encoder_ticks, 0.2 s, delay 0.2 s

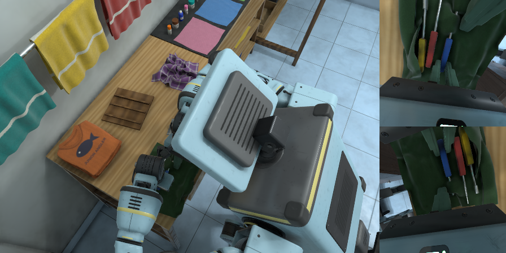R joints 127 17 -81 112 89 -79 8, 432 53 816, 3 34 -94, 100 -6 2, 0. L joints 136 42 -89 119 99 -89 -13, 455 146 817, 0 -6 -100, -100 1 0, 13. Torso joints 230. Base. Camera 217 372 1811, 21 -43 -88, -91 -41 -2
3491,2247,1124,3327,3059,1154,2144,0,3594,2522,1036,3402,3179,1030,1901,13,230,0,0,2048

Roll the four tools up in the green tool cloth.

3491,2246,1124,3327,3059,1154,2144,0,3593,2531,1037,3405,3179,1029,1895,8,230,0,0,2048
